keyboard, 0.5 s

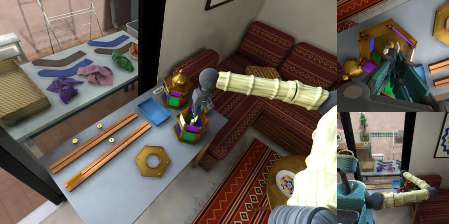R 242 725 608, 0 100 0, -99 0 -16, 2. Base. Camera 948, 10 77 63, 99 -13 0

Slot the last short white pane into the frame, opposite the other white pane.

> d65 w32 q6 x2
